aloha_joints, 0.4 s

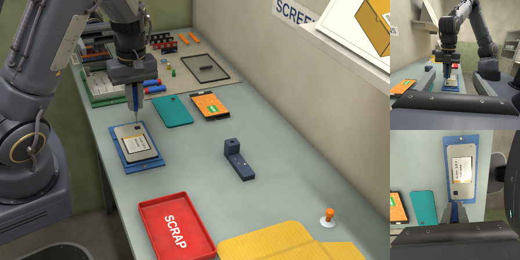R joints -14 28 16 115 -33 52 152, 370 -73 78, 0 0 -100, -98 18 0, 12. L joints 20 38 1 110 53 89 -148, 371 100 163, -21 -98 0, -98 21 0, 94. Torso joints 499. Base. Camera -14 -908 640, 46 68 -58, 83 -55 1
[0.350, 0.655, 0.025, 1.912, 0.925, 1.549, -2.583, 0.85, -0.239, 0.494, 0.282, 2.012, -0.569, 0.912, 2.661, 0.11, 0.499, 0.000, 0.000, 0.000]

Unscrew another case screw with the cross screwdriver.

[0.350, 0.655, 0.025, 1.911, 0.925, 1.549, -2.582, 0.85, -0.488, 0.487, -0.025, 2.011, -0.405, 0.849, 3.011, 0.00, 0.499, 0.000, 0.000, 0.000]
